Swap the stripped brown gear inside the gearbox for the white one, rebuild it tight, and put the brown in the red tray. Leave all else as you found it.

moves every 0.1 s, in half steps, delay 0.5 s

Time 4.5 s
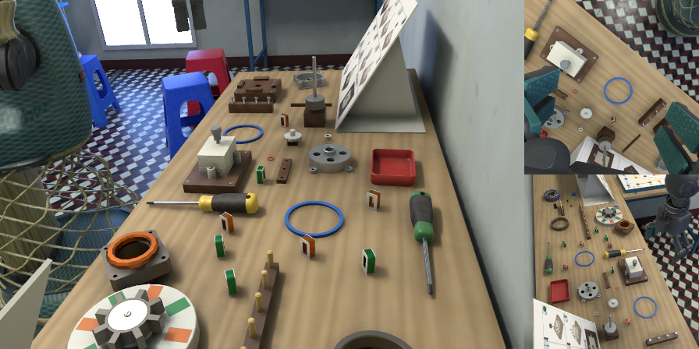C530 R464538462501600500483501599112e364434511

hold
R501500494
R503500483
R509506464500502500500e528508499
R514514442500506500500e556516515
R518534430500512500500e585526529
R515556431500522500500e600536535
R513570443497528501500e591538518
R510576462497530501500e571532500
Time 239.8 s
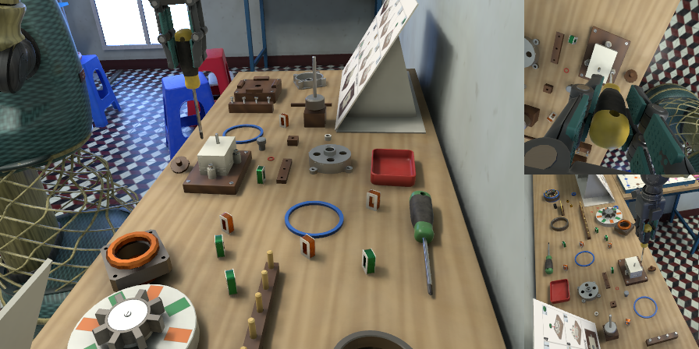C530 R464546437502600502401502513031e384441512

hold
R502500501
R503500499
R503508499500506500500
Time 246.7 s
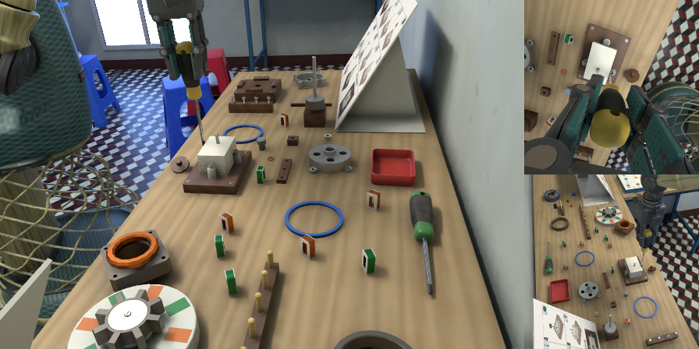C530 R464551437502600502401502515031e400451529

R500510500500506500500
R499516502500518500500
R496512503500556500500e536532534
R496506503500594500500e554550555
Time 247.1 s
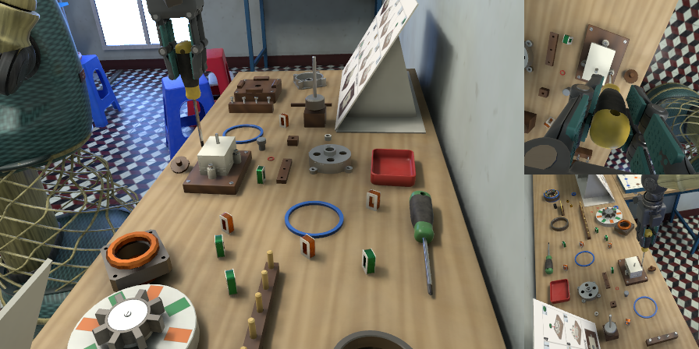C530 R463551437501600501401501515031e400451530

R497504505499612502500e561562563
R499504506501616503500e562566562
R499504506499616502500e560570556
R499504506499616502500e556570552
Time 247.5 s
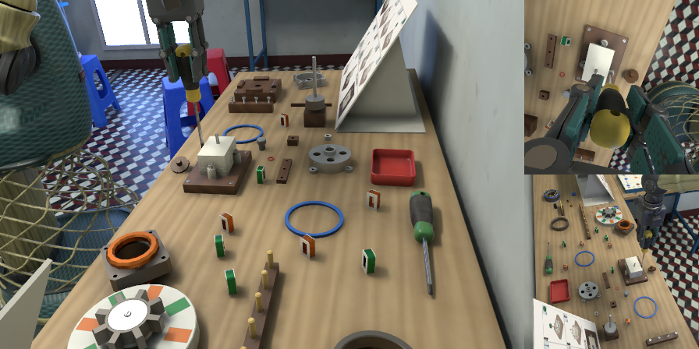C530 R463552437502600501403501526031e403454532

R499504506499616502500e553570545
R501504507501616503500e551572540
R503504506501614503500e550572534
R503504506501610503500
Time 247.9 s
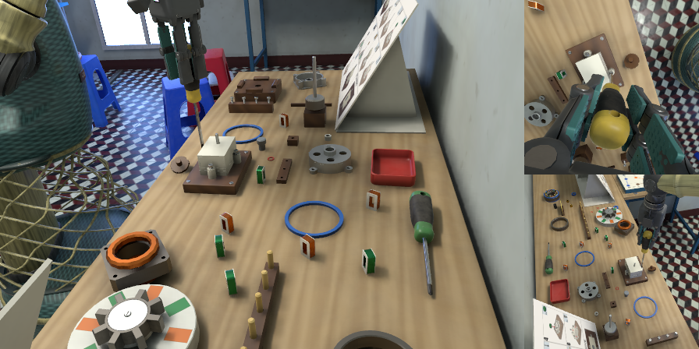C530 R462553438503600501453500588031e415466544

R503504506501610503500e542564523
R503504506502610501500e542566519
R506504506502610501500e541566513
R507504504502610501500e536562509
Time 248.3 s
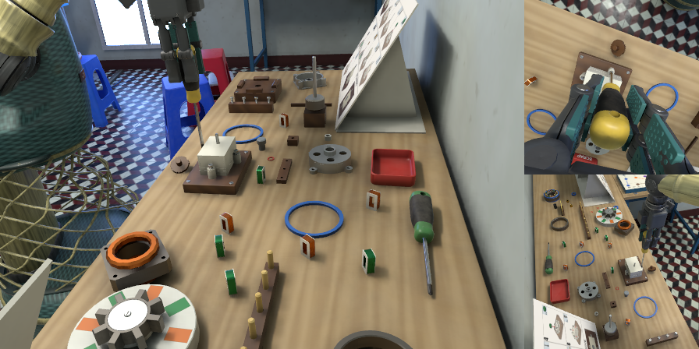C530 R462553439503600500536499593031e425480553

R506504501502610501500e535558503
R507504499501612498500e532556500
R505504498500612500500e530554499
R506504497500610500500e529554498
